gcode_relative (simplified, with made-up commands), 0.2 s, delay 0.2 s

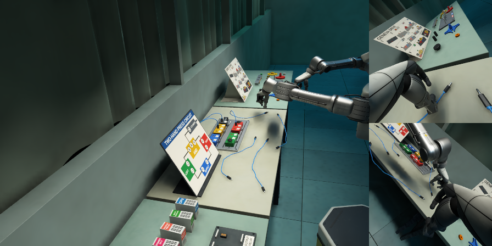R 602 -241 154, 1 1 -100, 75 67 1, 13, tips 16 30 123, 18 71 124, 7 47 80, -11 43 71. L 805 -81 63, 6 4 -100, -82 57 -2, 12, tips 16 -30 122, 18 -71 124, 7 -47 80, -11 -44 71. Base. Camera -299 1810 899, 66 -64 -40, -72 -69 -8

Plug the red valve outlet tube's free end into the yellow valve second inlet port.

T1 G91 G1 X0.0 Y0.0 Z0.0 A0.0 B0.0 C0.0 S12.7
T2 G91 G1 X0.9 Y0.2 Z-6.4 A-7.0 B3.4 C5.4 S12.0
